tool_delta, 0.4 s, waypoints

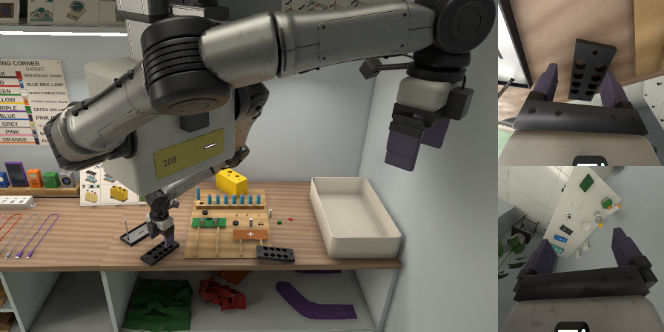R 245 221 482, 0 100 0, 69 0 72, 94. L -312 898 1098, 0 100 1, 81 1 -58, 71. Base. Camera 944, 1 47 88, 100 -2 0

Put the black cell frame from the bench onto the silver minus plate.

R500500500 L474515497500500500500 B500500500
